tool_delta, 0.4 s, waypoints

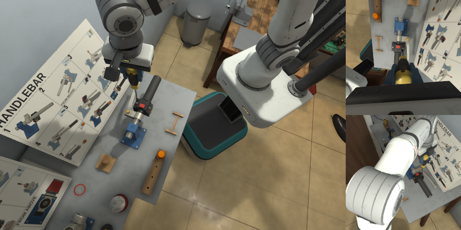R -54 463 308, 3 100 6, -99 2 15, 31. Camera 745, 12 92 38, 99 -13 0

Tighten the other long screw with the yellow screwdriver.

R502503499493500389469
